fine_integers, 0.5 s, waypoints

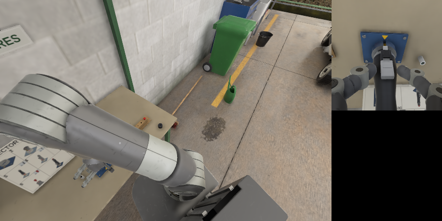R 421 293 116, 29 19 -94, -35 93 8, 35, tips 0 -30 175, 30 123 159, 0 28 178, -30 122 159. Base. Camera 1 115 942, 50 -34 -80, -57 -82 0
42146,29337,11598,-4879,27612,1994,3467,0,-2999,17542,3035,12257,15866,0,2798,17778,-3034,12179,15910,0,0,0

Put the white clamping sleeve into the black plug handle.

41780,31242,15406,-2686,28147,1538,3496,0,-3039,17534,3034,12451,15739,0,2796,17787,-3034,12445,15689,2,0,2
